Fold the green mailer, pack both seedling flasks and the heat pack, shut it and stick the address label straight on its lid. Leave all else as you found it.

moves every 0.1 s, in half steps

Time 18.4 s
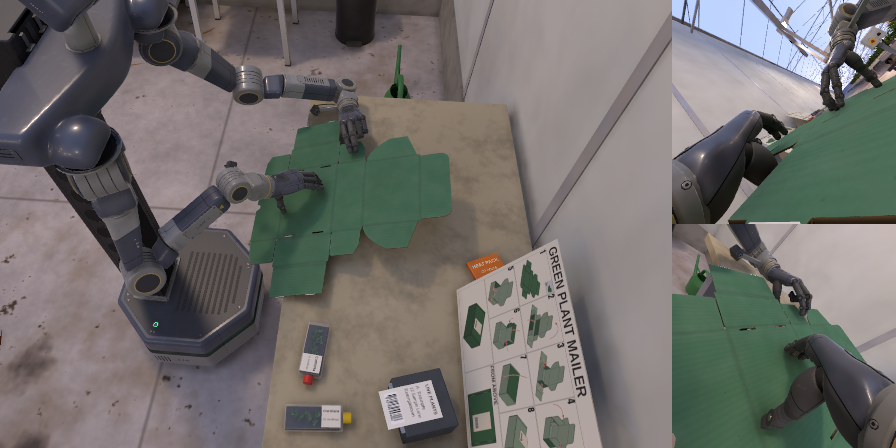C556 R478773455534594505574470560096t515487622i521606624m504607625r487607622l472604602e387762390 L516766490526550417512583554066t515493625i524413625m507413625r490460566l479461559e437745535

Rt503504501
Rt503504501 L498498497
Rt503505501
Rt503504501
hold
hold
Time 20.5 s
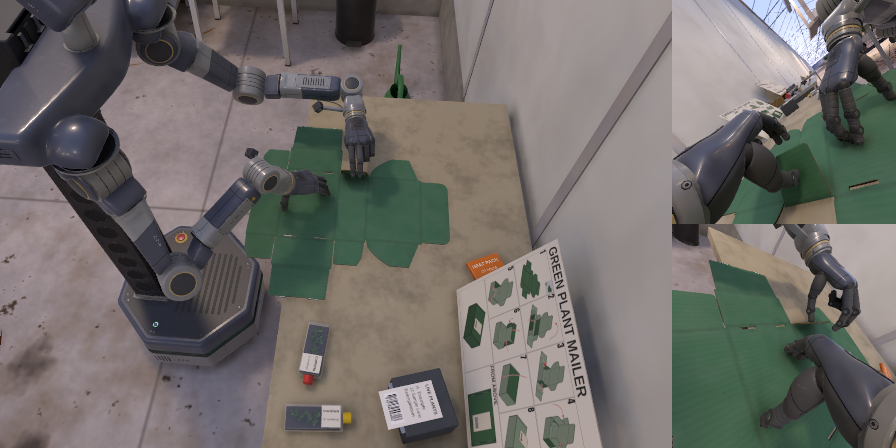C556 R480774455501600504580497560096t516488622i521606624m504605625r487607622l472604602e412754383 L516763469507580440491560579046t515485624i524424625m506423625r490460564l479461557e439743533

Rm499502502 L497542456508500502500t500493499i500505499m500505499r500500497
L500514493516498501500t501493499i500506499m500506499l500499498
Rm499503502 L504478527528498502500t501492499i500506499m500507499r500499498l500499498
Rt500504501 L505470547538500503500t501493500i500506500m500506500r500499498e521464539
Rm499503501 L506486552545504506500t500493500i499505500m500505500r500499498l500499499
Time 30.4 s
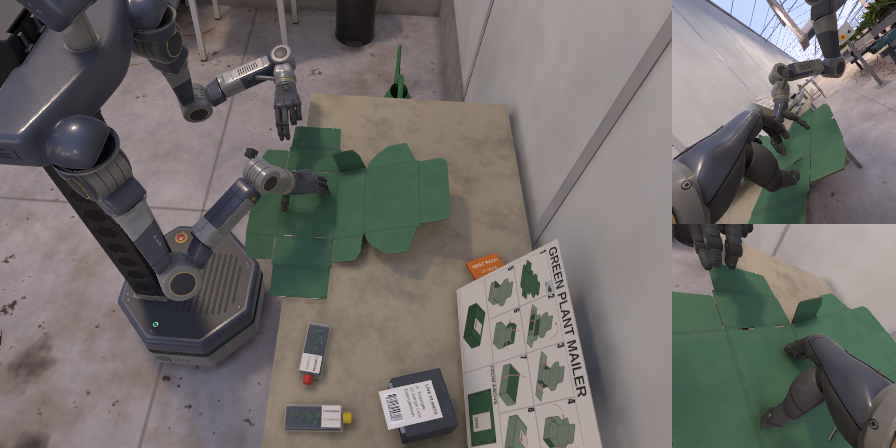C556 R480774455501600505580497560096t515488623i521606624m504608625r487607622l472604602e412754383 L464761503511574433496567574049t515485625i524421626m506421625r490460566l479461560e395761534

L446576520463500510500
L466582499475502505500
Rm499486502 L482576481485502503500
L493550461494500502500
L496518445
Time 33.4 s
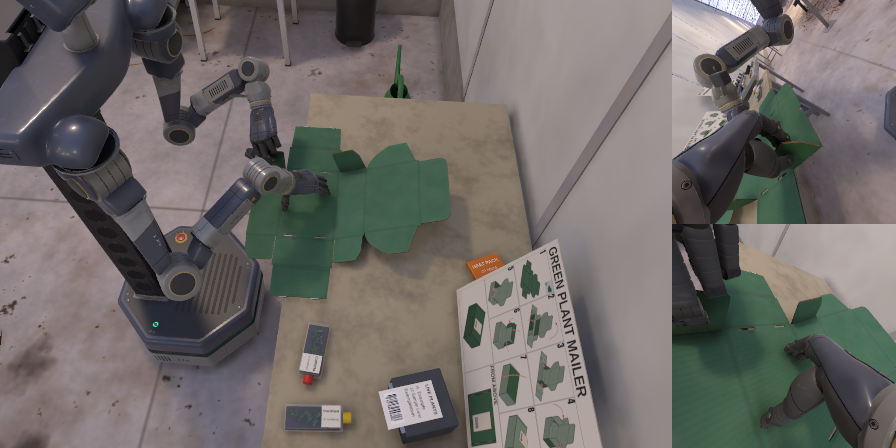C556 R480774455501600505580496560096t515488623i521606624m504607625r487607622l472604602e412754383 L456764484530593481509517598004t515462625i524443626m506443625r490460566l479461559e387764513

Rm499482503 Lt500494500i500506500m500505500
Lt500499500i500505500m500505500
Rm499482502 Lt501494498i499504498m500502499
Lt501486495i498507497m500504497r500500498l500500498
Lt502478491i497509496m499507496r500500497
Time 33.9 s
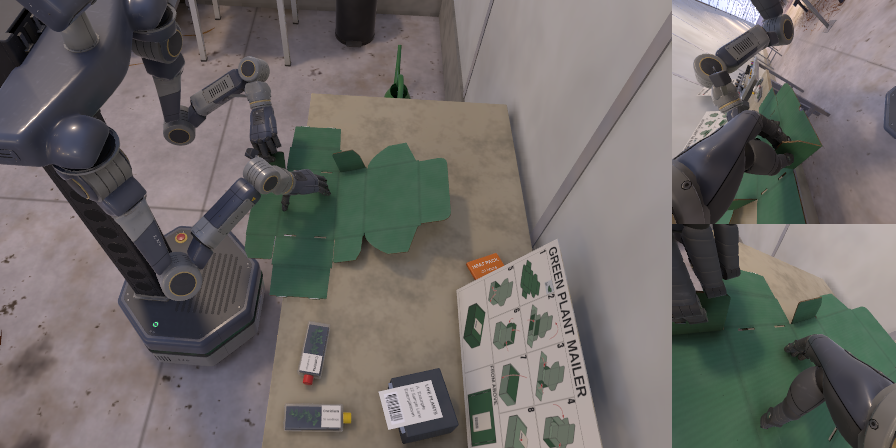C556 R480774456501600505580496560096t515488623i521606624m504607625r487607622l472604602e412754383 L456764484530593481509518598000t515460625i524446626m506446625r490460564l479461558e387764513

Lt502478491i497511496m499508496l501500497
Li497511495r500500497
Lm500509495r500500497l501499498
Ll500500498
Lr500499497l500500498
hold
Lm499508496r500499497l500499498
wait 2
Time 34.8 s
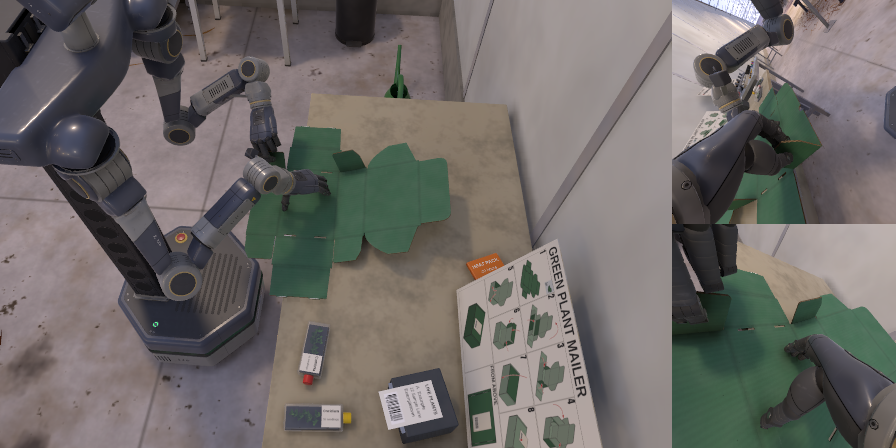C556 R480774456501600505580496560096t515488623i521606624m504607625r487607622l472604602e412754383 L456764484530593481509518598000t514459624i523446626m506446625r490459557l478459552e387764513

L501502497i498511496r500499499l500499499
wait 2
Lr500499499l500499499
hold
Rm499482502 L509498499501500504500
L523490499502500513500
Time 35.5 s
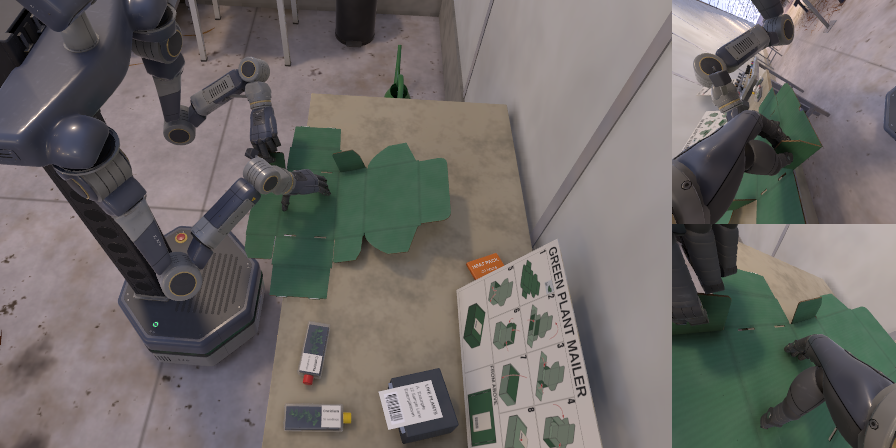C556 R480774455501600505580496560096t515488623i521606624m504607625r487607622l472604602e412754383 L456764484529594481509517598000t515459624i524447626m506446625r490457556l478458551e388764516

L538484498502500521500
L551484497500500524500
Rm500481502 L563488496499498527500e596456592
L566498494501498526500e592454563
Rm502481502 L566508494501498526500
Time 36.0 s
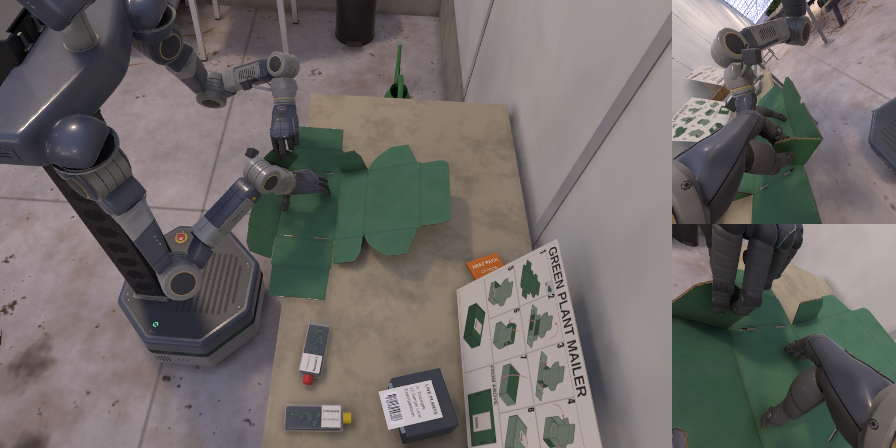C556 R480774455501600504580497560096t515489623i521606624m502607625r487607622l472604602e413754383 L467761483506598482505517598000t517458624i524446626m506445626r490457556l478458551e411755544

L563520496502498528500
L560532495502498528500t500482492i497512495m499511494
L550538495501498523500
R495524493 L537540497501500519500
R494498485497502509500m502482502 L521528498501500512500
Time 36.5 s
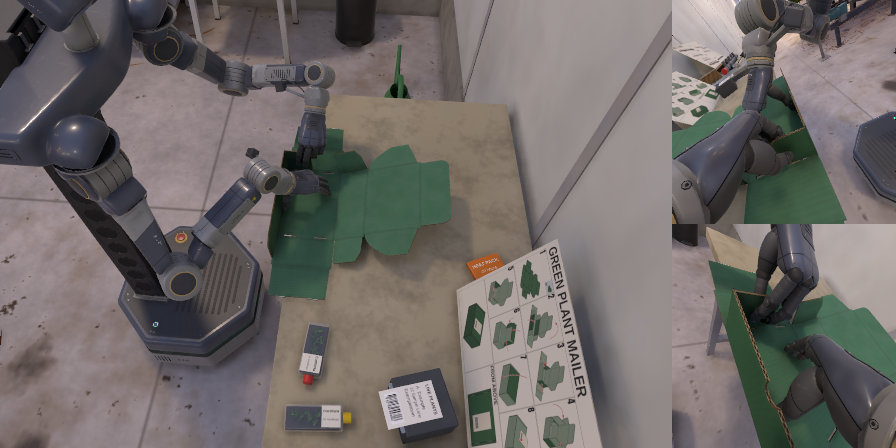C556 R480774455501600504580497560096t516489623i521606624m503606625r487607622l472604602e413754383 L480766482482597483501517599000t516457624i524446626m506444626r490457556l478458551e427747545

R496468473496506512500
R504444466491518523500t499499500m500489501 L502510499t499483493
R511432463485532532500t501497500m499510500
R509438474485542535500t501496500m499516499e591438508
R499446488490550531500m499514498e573448518
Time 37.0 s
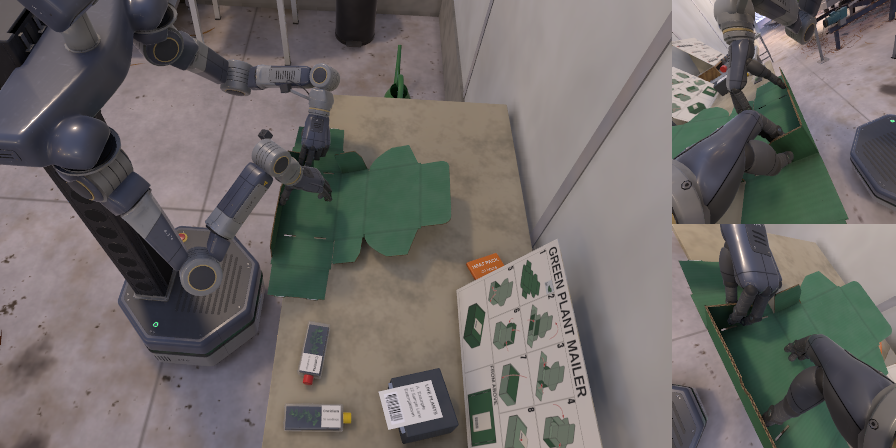C556 R481761447479598498590520540096t514490623i521606624m504599627r487607622l472604602e428744382 L481767482480597484500517599000t516457624i524446626m506444626r490457556l478458551e428746545

R474464498494556523500
R451486502497556517500m500503499
R448518502498548511500
R460546501499534506500
R478554500498518501500 Lm499513493
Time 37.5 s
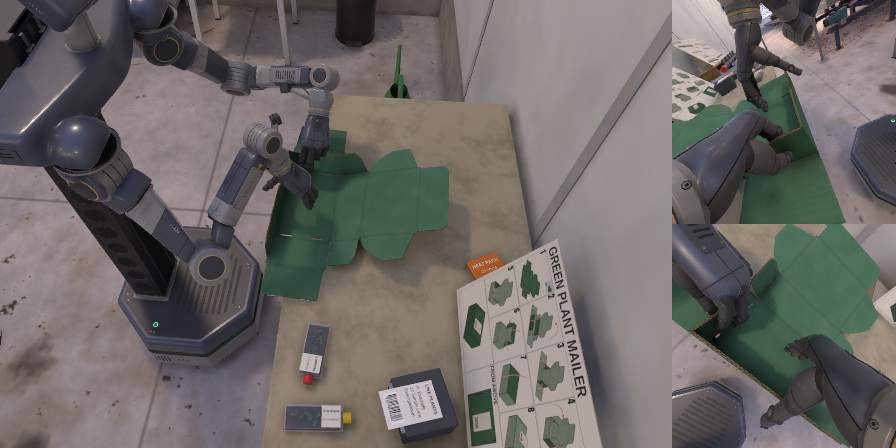C556 R470760448467594509594533497096t515488623i521606624m504606625r487607622l472604602e429746388 L481767482480597483500517599000t516457624i524446626m506444626r490457556l478458551e428746545

R494550499500508500500
R502546499500502500500
R502542499
R500528500
hold
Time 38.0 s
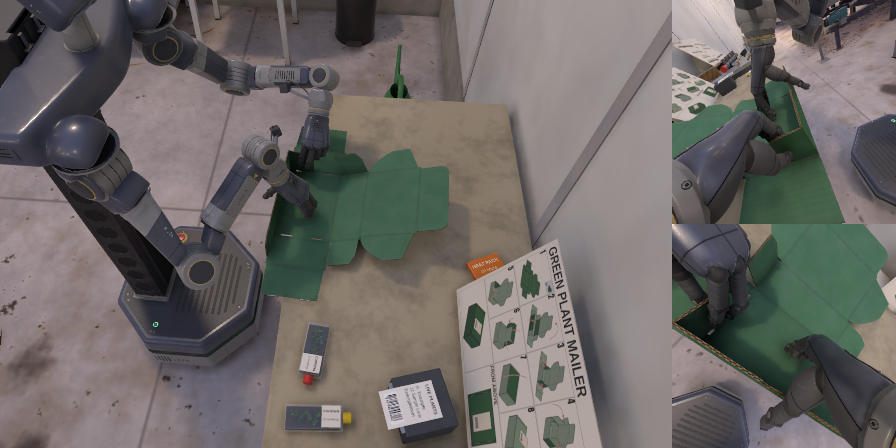C556 R471769448470595509595531493096t515486622i521606624m504603624r487607622l472604602e423750388 L480767482480597483500517599000t515457624i524446626m505444626r490457556l478458551e428746545

Rt500503501m500505502
Rm500506502 Lt500484494
Rt500504502m500508502
Rm500509501
R494522499t501506502m500510501
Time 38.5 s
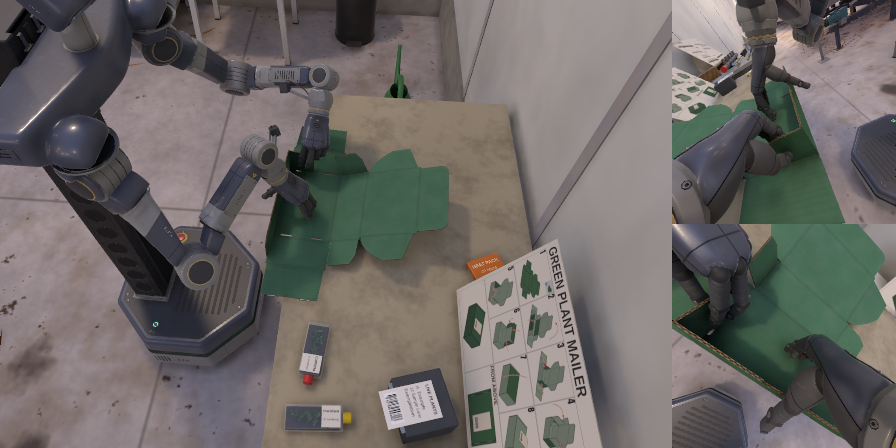C556 R471769448471595509595529493096t514483621i521606624m504603626r487607622l472604602e423750388 L480767482480597483500517599000t515457624i524446626m505444626r490457556l478458551e428746545

Rt501508503m500510500 L503502501500500500500
Rt501509503
Rm500510499
Rt501506502m500511499 L502502499
Rm500512499 L502500499500500500500
Rt500503501m501513499
Rm501513499
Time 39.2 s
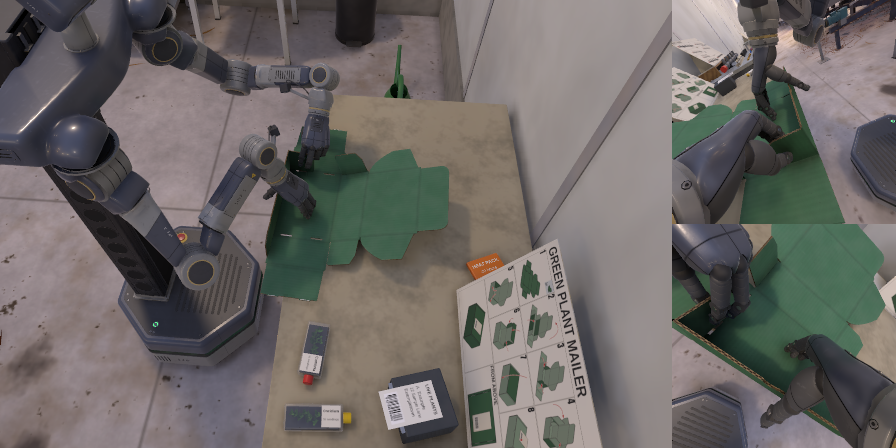C556 R470769448472595509595529493096t515488623i521606624m504603626r487607622l472604602e422750387 L480767482480597483500517599000t515458624i524446626m505444626r490457556l478458551e429746545

Rm501514499
Rm500514498
Rm500515498 Lt500491497i498506498m500507496
Lt500499500i500500501m500500501
Rm500516498 Lt500501500i500499500m500498500
Rt501503501 Lt500503500i500496500m500497500
Rm501517497 Lt500504499i499499498m500497499
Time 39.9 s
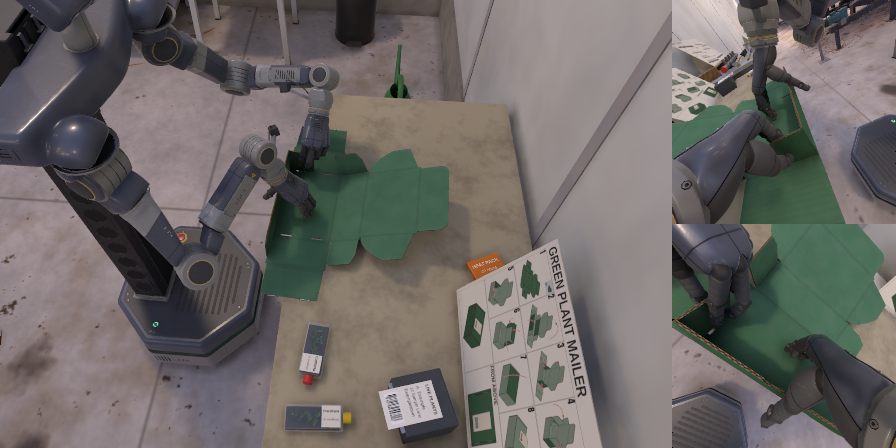C556 R470769448472595509595529493096t515488623i521606624m504604626r487607622l472604602e422750388 L480767482480597483500517599003t514461624i524445627m505441626r490457556l478458551e429746545

Lt500508499i500496497m500493499r500501502l500501501
Rm500518497 Lt500511500i500489499m501493500r500503503l501502505
Rm500519497 Lt500508501i500489500m501496500r500502506l500501503
L502502499i500494501r500501504l501501505
Li500499500l500500503
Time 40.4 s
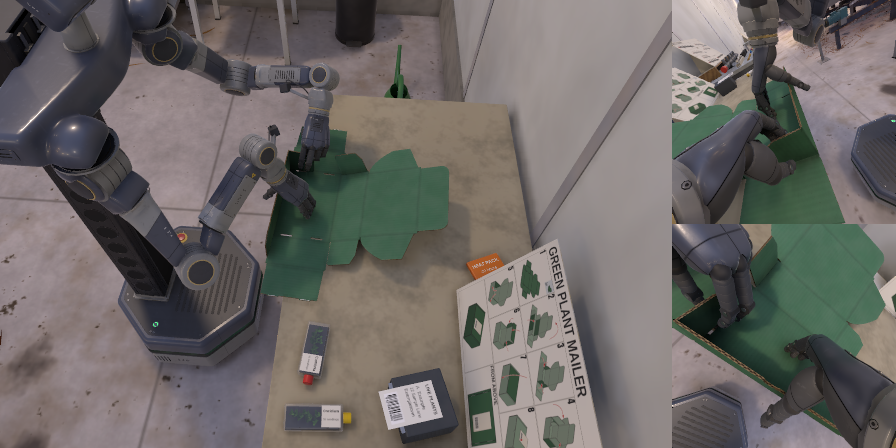C556 R470769448471595509595529493096t515488623i521606624m504604626r487607622l472604602e422750388 L480767482480597483500517599022t514472625i524434626m506435626r490460562l478460556e428746545

Rt500502501m500520496 L500486500t501505500i500496500m501495500r500500502
L498460504r500500502l500500502
Rm501521496 L497436509t500506500i500494500m500494500r500500502
L493422514t500506500i500495500m500495500r500500502
Rm501521496 L486434533493496493500t500506500i500494500m500495500r500500502l501501501
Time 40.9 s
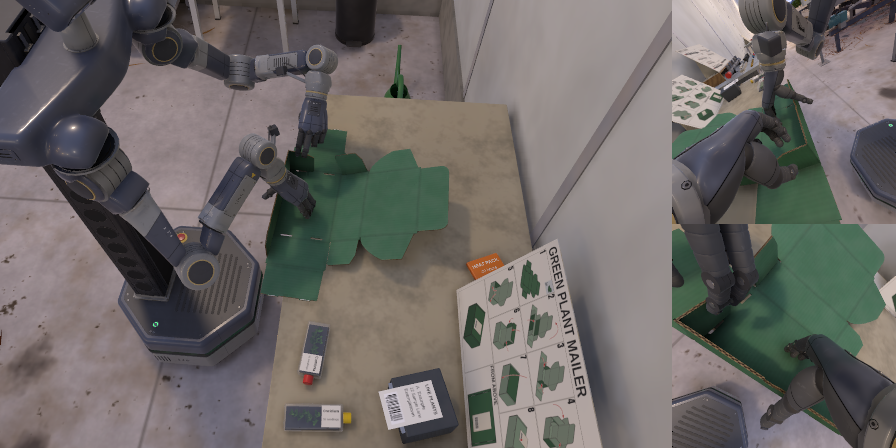C556 R470769448471595509595529493096t515487623i521606624m504605625r487607622l472604602e423750388 L479752485481597483500518598037t515479625i524427626m506427626r490460565l478460559e431743547

Rm501521495 L478464563478490479500t500505500m500495500r500500502
L471494582464486472500e392556506
Rm500522495 L471516585457482476500i500499500
L475538580454480483500
Rm501522495 L477556576452482489500
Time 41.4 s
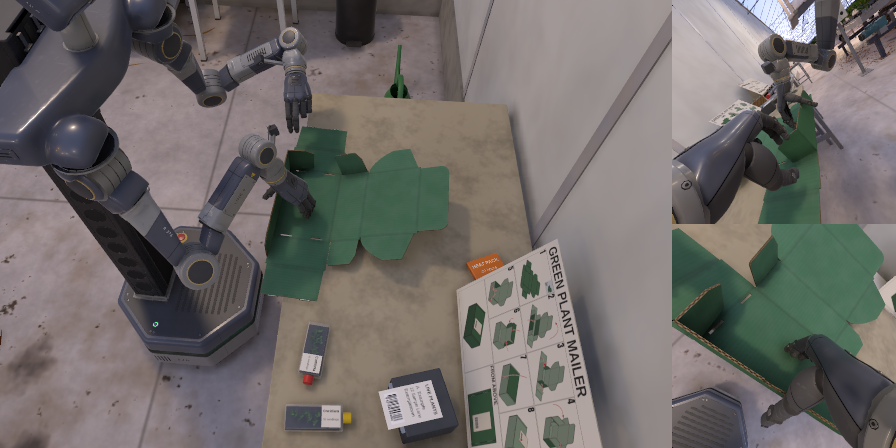C556 R470769448472595509595529493096t515489623i521606624m504605625r487607622l472604602e422750388 L472754506507585448492552585045t515483625i524423626m506423626r490460566l479461559e406756544

L482572570452482494500
Rt501501500 L488586564455482494500
L495590549459488494500
L503588532463496496500
L522568514474504498500
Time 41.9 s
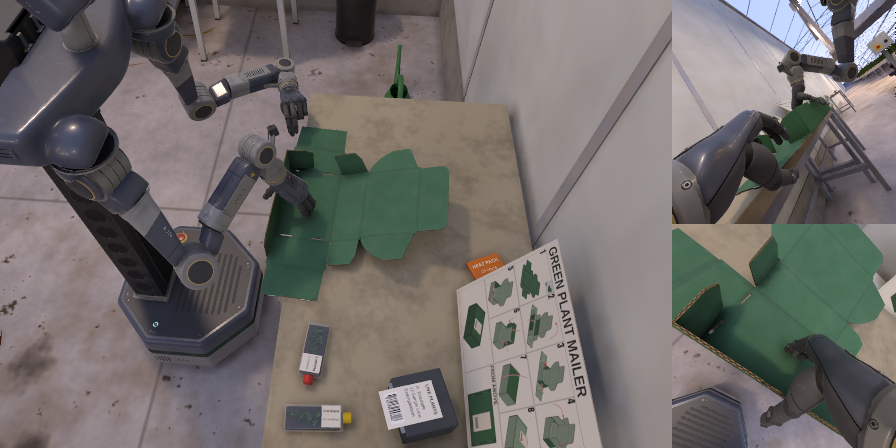C556 R470769448472596508596529493096t516489623i521606624m504605625r487607622l472604602e422750388 L470774518517558420488582556045t515483625i524423626m506423626r490460566l479461559e398761535

Rm501523495 L546534500489508498500
L546496493
Rm501523494 L525466495503502501500e512490518
L512444497e497496509
Rt500502500 L513430494503502501500
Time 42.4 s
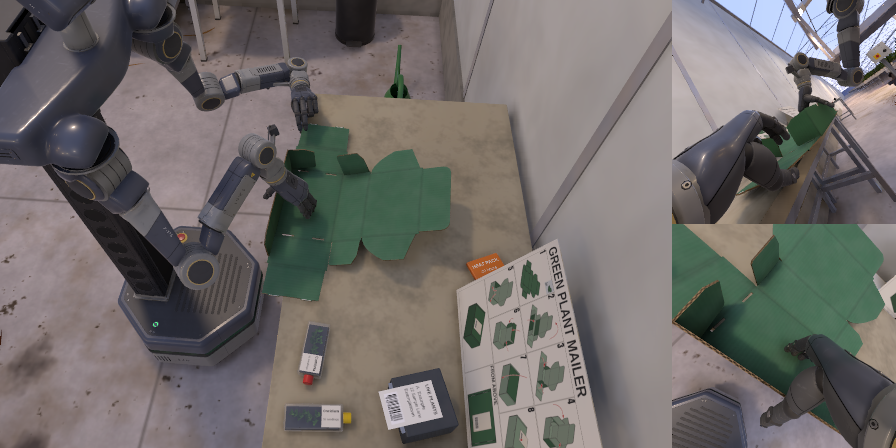C556 R470769448472596508596528493096t516489623i521606624m504608624r487607622l472604602e422750388 L478768517515556418491583555045t515483625i524423626m506423626r490460566l479461559e404757542

L515420483507502503500t500502500i500498500m500499500
Rt499502500m501519496 L512414465515504504500
Rt499502500m501517496 L507416447522506504500t500503500i500497500m500497500
Rt499502500m501516497 L505424433524508503500
Rt500502501m501515498 L509434424524508503500t500503499i500496499m500496499e527486518
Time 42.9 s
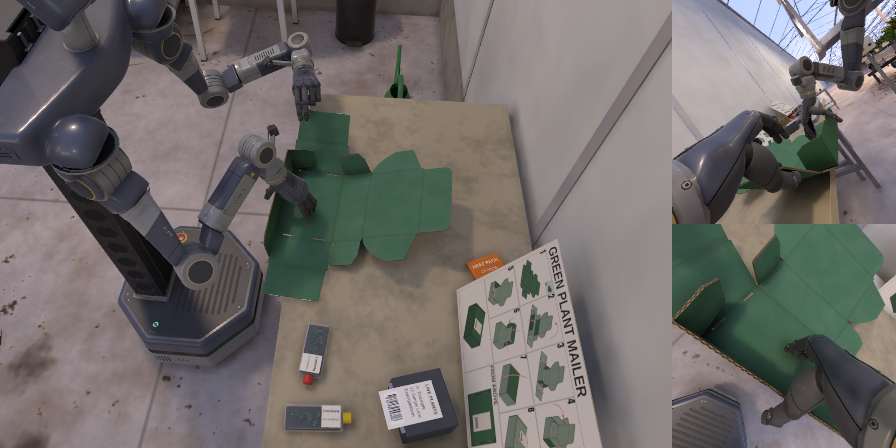C556 R470769448473596508596528493096t516492623i521606624m504610624r487607622l472604602e422750388 L479746506509570429492571570054t515489625i524420626m506420626r490460566l479461559e407756544

Rm501514498 L510442416524508503500e535480522
L508452409524508503500t500504499i500495500m500495500
Rm501513498 L511462406523508501500
Rt499501500m501512498 L513474402522506500500m500498500
Rm501512499 L513486399520504501500t499499501
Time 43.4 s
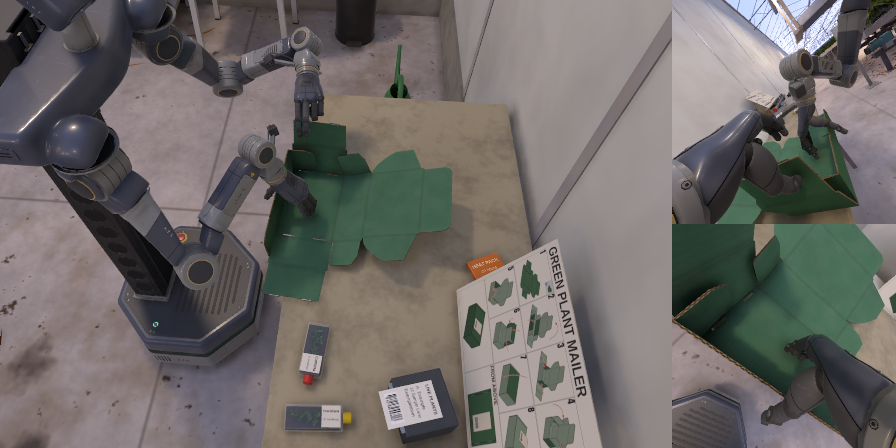C556 R470769448473596508596528493096t516491623i521606624m504610624r487607622l472604602e422750388 L481736481503585447497553584065t515495624i524415625m506415625r490460566l479461559e420749547

Rm501511499 L520496430513498501500t499505501i500494500m500494500
Rm501511499 L534502489507486500500
L544504533504478499500t500506500i500493500m500493500
Rm500511499 L546504546503476501500t500509499i500492500m500492500e495492518
Rt500501500m500510499 L546510539507474503500t500508499
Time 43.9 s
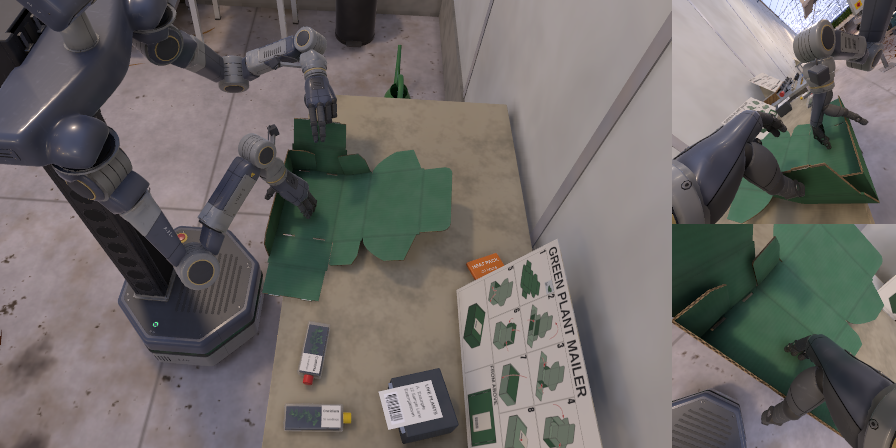C556 R471769448473596508596528493096t515491623i521606624m504609625r487607622l472604602e422750388 L491736483509588454483547586087t515506624i524404626m506404625r490460566l479461559e425746549

L546516529512470504500t500506499m500496500
L547518523516468506500t500502500i500499500
Rm501509499 L546520522519468506500t500500501
L545522520522466507500t500503500i500497501m500494500
L544526518524464508500t500502500
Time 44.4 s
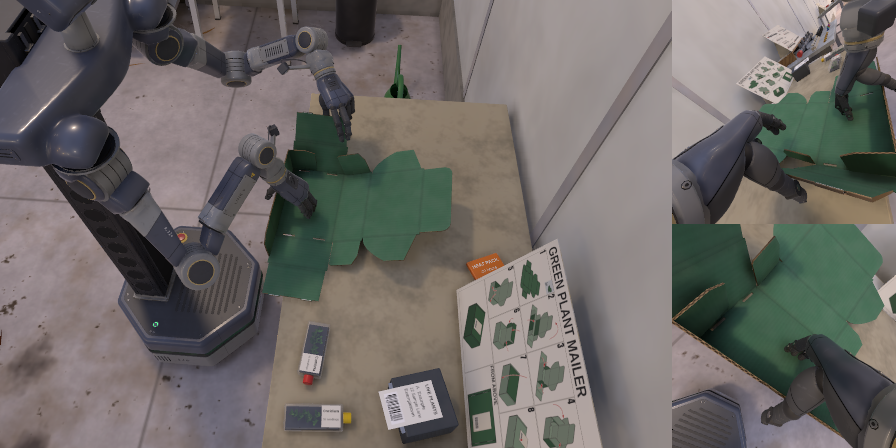C556 R471769448473596508596528493096t516492623i521606624m504608625r487607622l472604602e422750387 L504742490515595473454531583096t515511623i524400626m506398626r490460566l479461559e427743551

Rm500508500 L543528517531464510500i500495500
L543532514538464513500
L542536512539462515500t501501500i500496499m500497500
Rm500507500 L542538512539462515500
Rt499502501 L533532514525466522500t501500500e546462490
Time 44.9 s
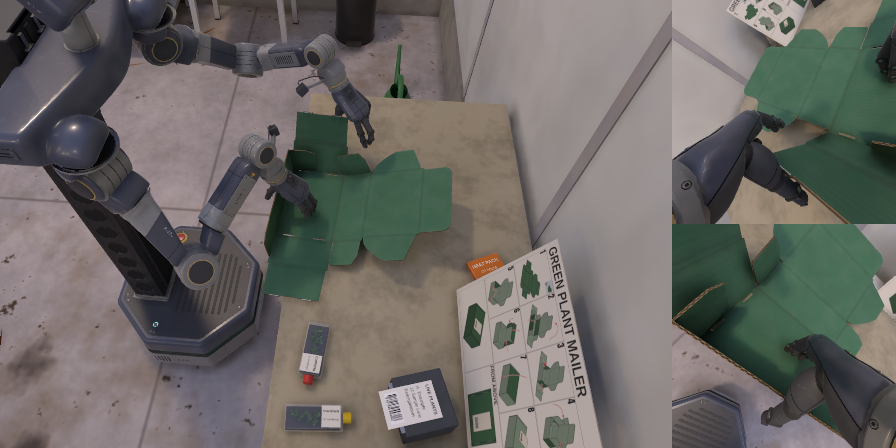C556 R471769448473596508596528493096t516491623i521606624m504608625r487607622l472604602e422750387 L514751496504599510426497567096t515514623i524394624m507394626r490460566l479461559e438735551

L521524513495470532500
L512516514474472540500
Rt500502500m500507500 L509514513465472541500
L509514513465472541500t499499500
Rt500501500m500506500 L508516512465474541500
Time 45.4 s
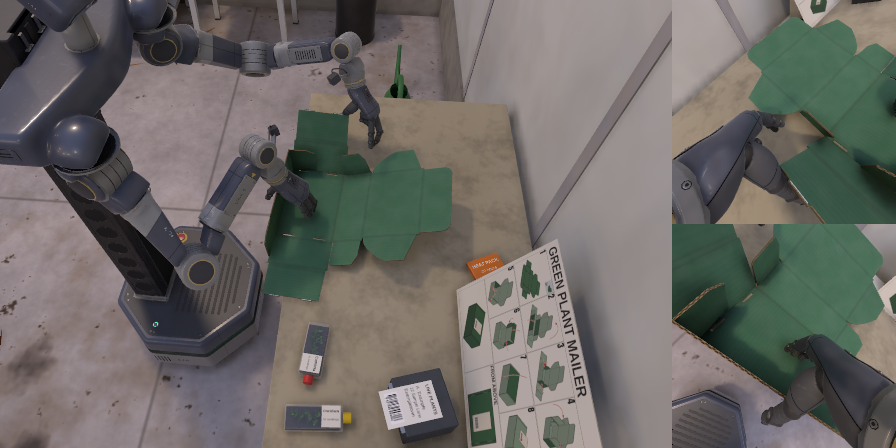C556 R471769448473596508596528493096t515491623i521606624m504607625r487607622l472604602e423751387 L516755499471595485415482550096t516513623i524394624m507394626r490460566l479461559e444731547

Rt500501500 L508516512465474541500
Rt500502501 L506518513465472541500
L505518514465472541500
Rt499502501 L505520514465474541500
Rt499502500m500506501 L503520512465474541500
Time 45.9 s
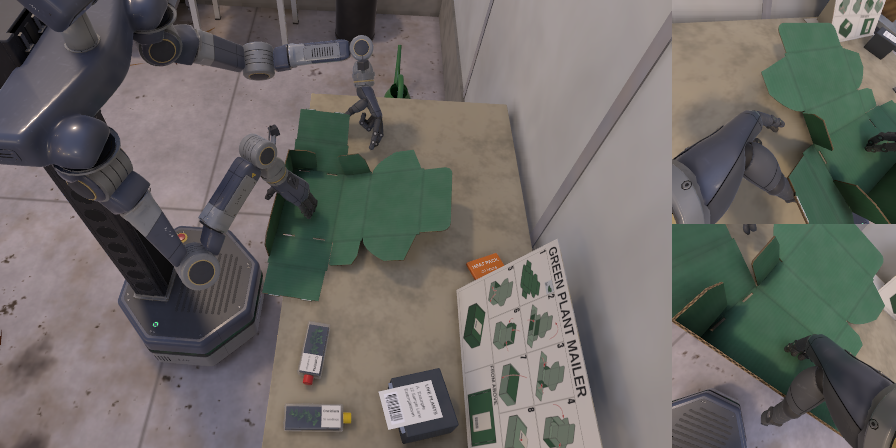C556 R471769448473596508596528493096t515491623i521606624m504608625r487607622l472604602e423751387 L517759501446562443416461536096t515512623i524394624m507394626r490460566l479461559e446730544

Rm500505501 L503520512467472540500
Rt500501500 L503520512467472540500
L502522511465474541500
L500516507474480532500
L499508503489490515500
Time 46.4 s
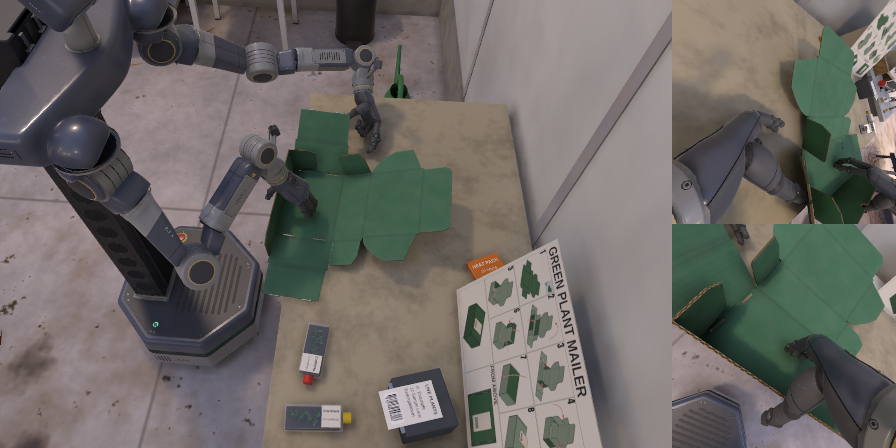C556 R471769448473596508596528493096t516491623i521606624m504607625r487607622l472604602e423750387 L517762503447524419425443532096t515512623i524394624m507394626r490460566l479461559e448729541

hold
hold
Rm500505501
L501500497500500500500
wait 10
Rm500504501
hold
Rt499502500
hold
Rt499501500
hold
hold
hold
hold
hold
hold
hold
hold
hold
Rt500501501
hold
hold
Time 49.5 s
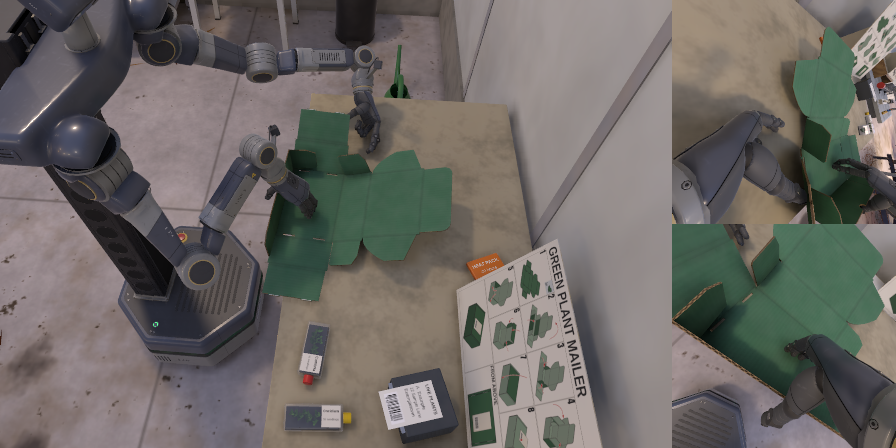C556 R471769448473596508596528493096t515490623i521606624m504607625r487607622l472604602e423750387 L517762503447523418425443532096t514512623i524394624m507394626r490460566l479461559e448730541

hold
hold
Rm499503502
Rt500502500
hold
hold
hold
Rm500504501
hold
hold
hold
Rm500504500
hold
hold
hold
hold
hold
hold
hold
hold
Rm500503502
hold
hold
hold
hold
hold
hold
hold
hold
Rm499504501
hold
hold
hold
hold
hold
hold
hold
hold
hold
Rm500504501
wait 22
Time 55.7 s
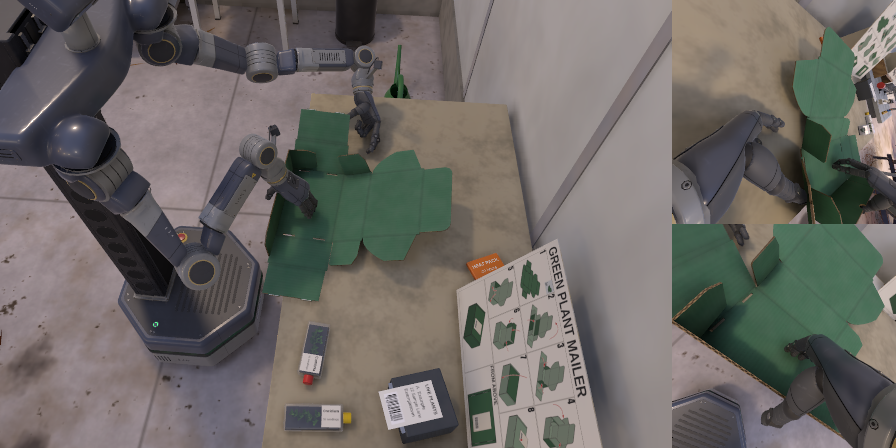C556 R471769448473596508596528493096t515491623i521606624m504606625r487607622l472604602e423750387 L517762503447523418425443532096t514512623i524394624m507394626r490460566l479461559e448730541

L500500490
L506506452502502506500
L509512414503504512500
Rm500503500 L505508412504506509500
L498504429t501500500e507506478
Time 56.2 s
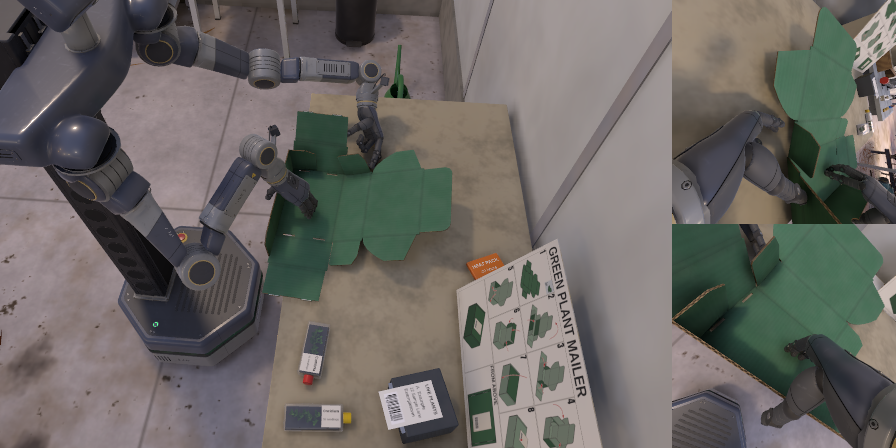C556 R471769448473596508596528493096t516491623i521606624m504607625r487607622l472604602e422751387 L518764488443521421429438534096t514512623i524394624m507394626r490460566l479461559e451729535

Rm500503501 L494504441500504500500e499508484
L489500449499506498500e497512485
L481484469498506494500e486522500
L469468490497508488500
Rm500503502 L456466499t501499500
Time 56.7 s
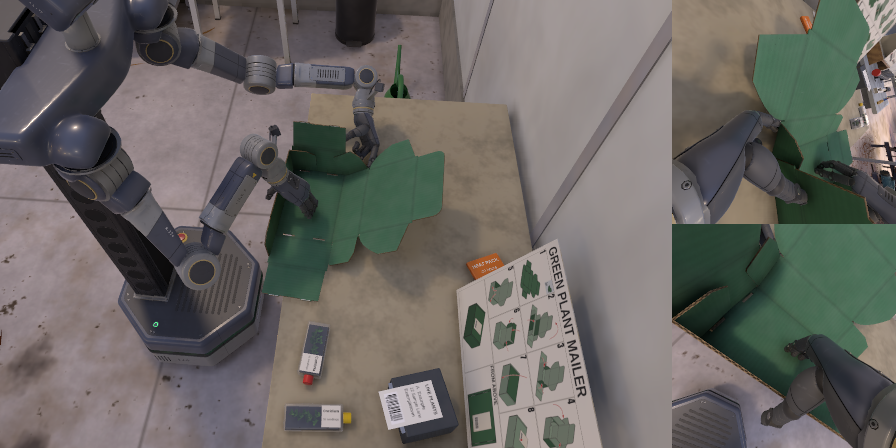C556 R471769448473596508596528493096t516491623i521606624m504606624r487607622l472604602e422750387 L513760480440524423428442538096t515512623i523392624m507394626r490460566l479461559e448734534

L447474497498504497500i501502501
L444486499
L446492503t501499500i500503501
L463496503t501497501i500504501
L483500500501500502500m499504501
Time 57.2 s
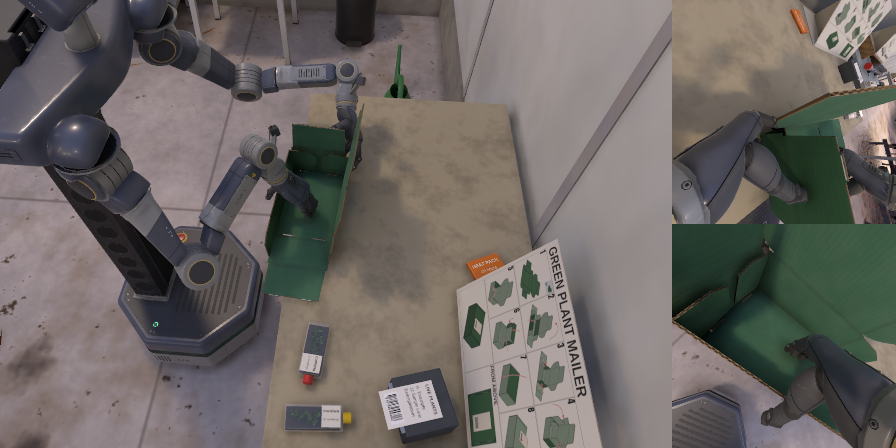C556 R471769448473596508596528493096t516491623i521606624m504606625r487607622l472604602e422750387 L502757481440524423427444539096t515510623i524396625m508390625r490460566l479461559e437744537

L489504491501490502500
L486504483501480502500t501499500m498505501
L483504478499474503500i500497499m498505501
L483504478499474503500t500499500i500496499
L484504477499476503500i500496499m499506501
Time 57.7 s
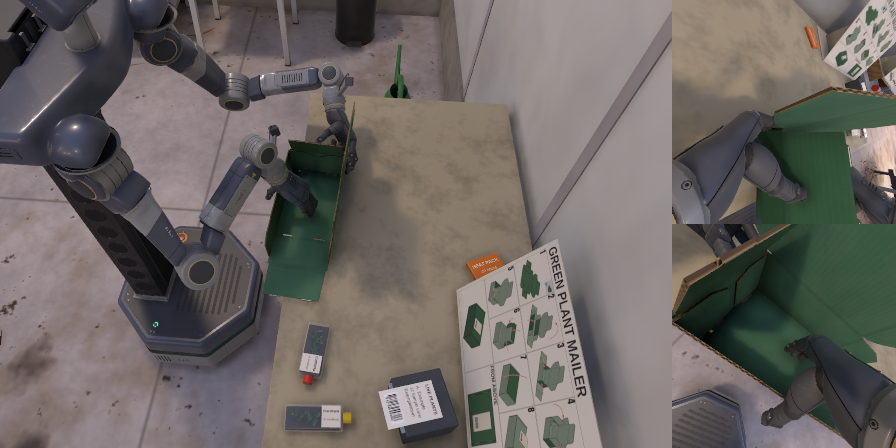C556 R471769448473596508596528493096t515491623i521606624m504606625r487607622l472604602e422750387 L500757478458524413421443523096t515508623i524396625m507391625r490460566l479461559e427752536

L488504475501478502500t501499501
L489506473501478502500
L489506473500478500500m499507502e459522487
L490512478501486494500t501497500m498508501
Rm500504502 L491516480500494490500m498508502
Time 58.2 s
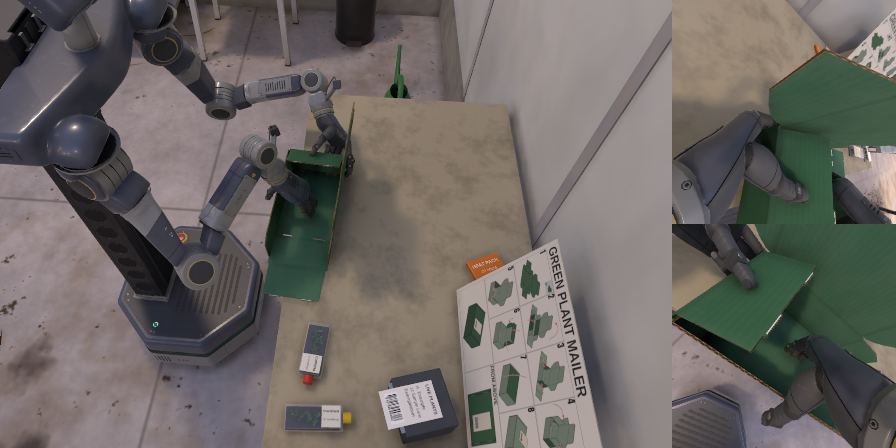C556 R471769448473596508596528493096t515491623i521606624m504606625r487607622l472604602e422750387 L499758473474525407416446509096t517511623i524394624m506393625r490460566l479461559e417757532

L490522482499498488500t499497500i499500500
Rt501501500 L492526484502500489500
Rm501505501 L495530489503502493500
L494532492502502496500t497498500
L495524493t496498500m499503500
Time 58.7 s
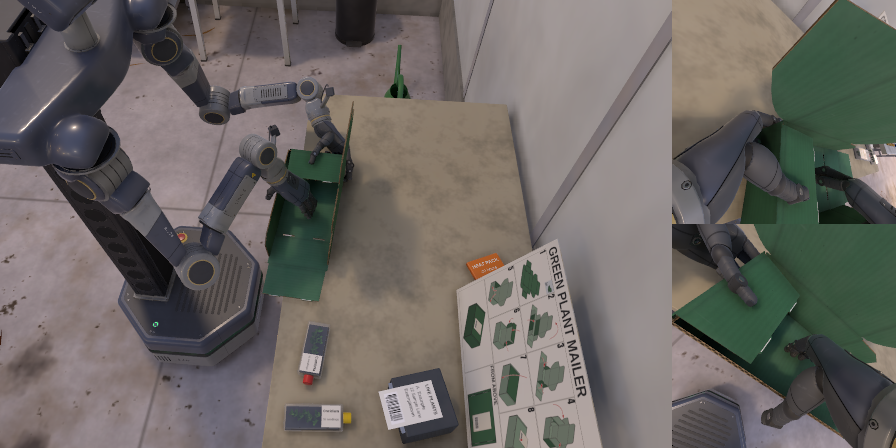C556 R471769448473596508596528493096t516491623i521606624m504606626r487607622l472604602e422750387 L499763472477527406412454508096t519509623i524393624m506396626r490460566l479461559e412760530

L495516493t495498501m499502500
Rm500505500 L495512493501502502500t493498501
Li499502501m499501500
L495512493t492496500m499500500
Lt492496500r499499500
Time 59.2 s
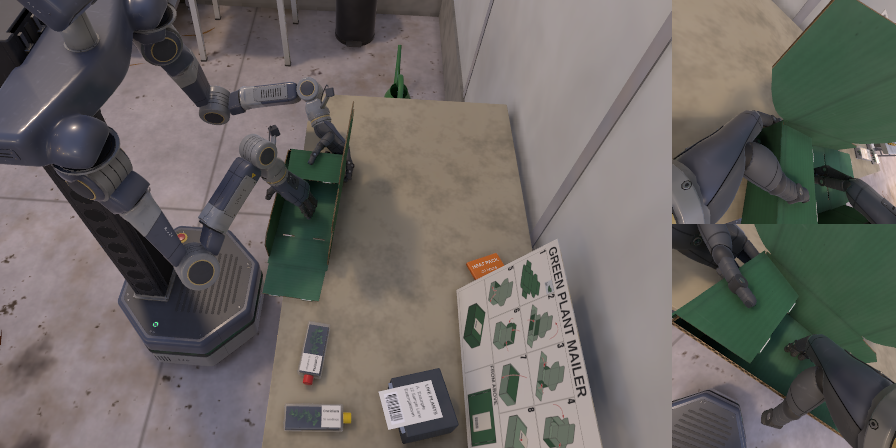C556 R471769448473596508596528493096t516491623i521606624m504606625r487607622l472604602e422750387 L499763472477528407412454508096t518511623i524394624m506396626r490460566l479461559e412760530

Rm500505501 Lt492496500m499500500
L495512493t492497500
Lt491497500m499500500
hold
Lt491497500m500499500
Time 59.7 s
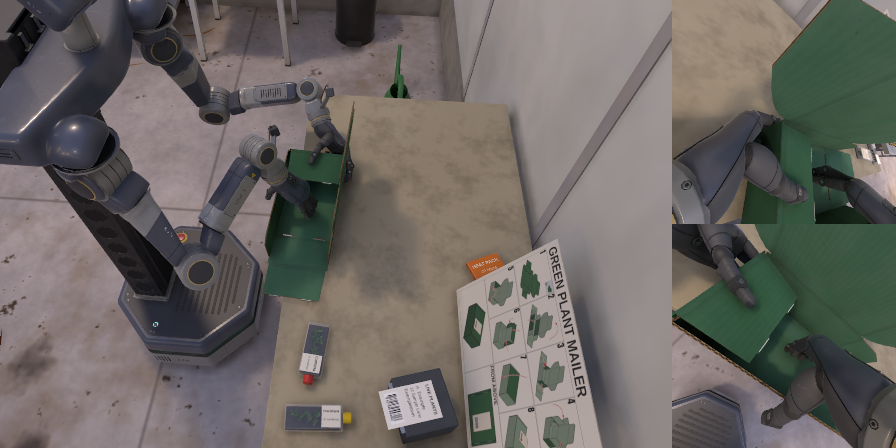C556 R471769448473596508596528493096t516491623i521606624m504606625r487607622l472604602e422750387 L499763472477528407412453508096t517510623i524394624m506395626r490459566l479461559e412760530

Lt491497500r500500501
Lt490496500
Li499502501
hold
Lr501500500
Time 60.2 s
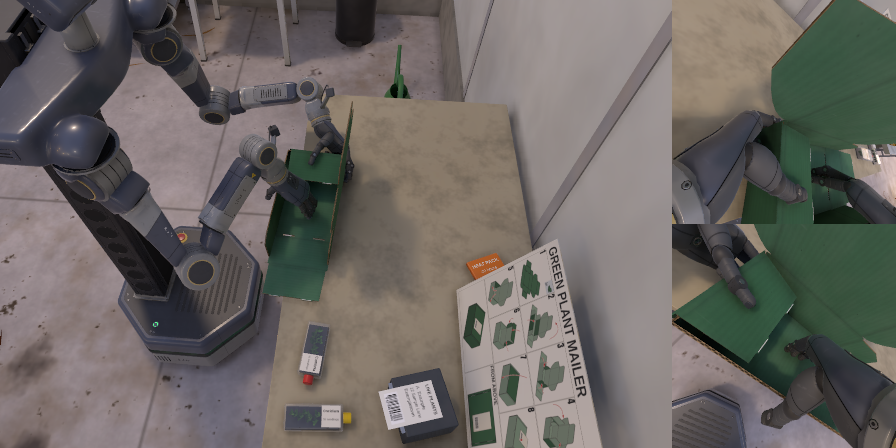C556 R471769448473596508596528493096t516491623i521606624m504606625r487607622l472604602e422750387 L499763472477528407412453508096t516510623i524394624m506394626r490460566l479461559e412760530

Lm501500500
Lt490497500
Rt500501501 Li499502501
hold
Lr499500500
Lt491495500
Rt500502500
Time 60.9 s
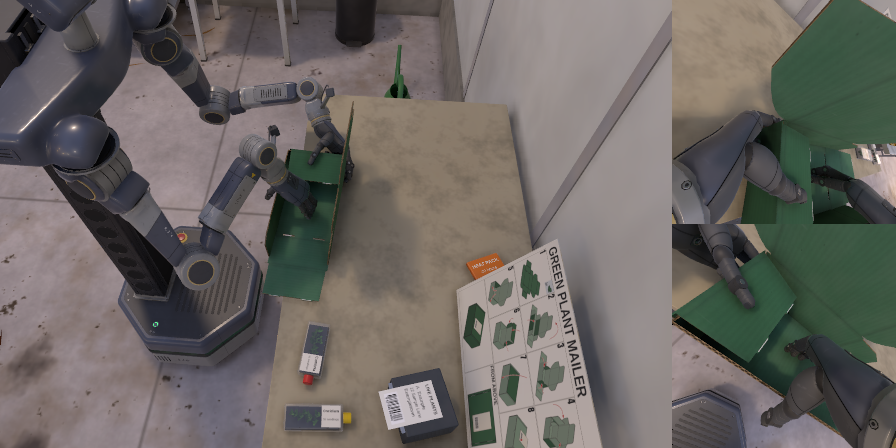C556 R471769448473596508596528493096t516490623i521606624m504607625r487607622l472604602e422750387 L499763472477528407412453508096t515511623i524395624m507394626r490460566l479461559e412760530

Rt500503501
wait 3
Rt500502500
hold
Lr500500499
Rt500502501 Lt492496500
Lt493496500
hold
R493512500t499507502i500495501m500496500r500495500l500497502 Lt494497500r500501499
R493480500t499506501m500495500 L497516495t494497500
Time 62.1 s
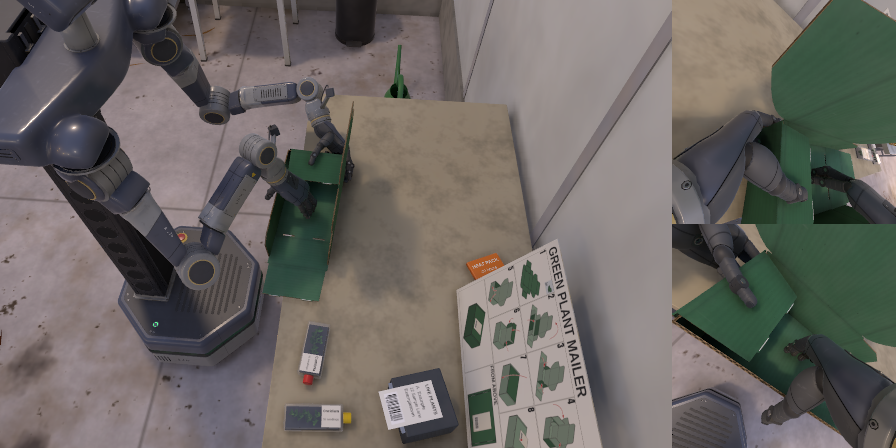C556 R470768448471595508595530493096t515493624i521602625m504607625r488603622l472603603e423750388 L499763472477528407412453508096t517510623i524394624m507394626r490460566l479461559e412760530

R493442505501496512500t500504501i500491501m500488501r500491500l500493504 L498516497t494497500
R494410516497484499500i500488500m500488500r500488500l501491504 Li499501500
R493406529493470490500t500499500i500489500m500488500r500488500l501491504e575432504
R498422536490460485500i500490500m500488500r500488500l500492503e576418491 Lt493496501
R502444538489454483500i500496500m500489500r500495500l500491502e565416485 L497514495r500499501
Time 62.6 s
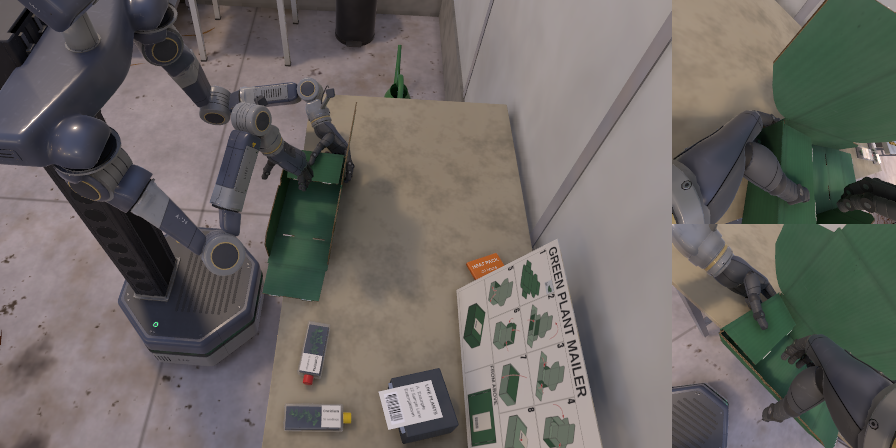C556 R470747454477597496596523514077t515495624i521586626m504587625r488586622l472590609e439736389 L499764472476528407412453508096t519512622i523395624m507394626r490460565l479461559e412760530

R503470539490450482500i500496500m500495500r500495500e542438491
R505486540493448483500i500496500m500496500r500496500l500496500e522464497 Lt492494501i501500500
R507494542495446482500t500507501i500497500m500499500e513480501 Li501501500
R507494539495448482500t500501500i500499500m500499500r500499500l500501500e510484500 Li500502501
R507494539494448480500t500508500i500499500l500500499 Lt492496500i500503501
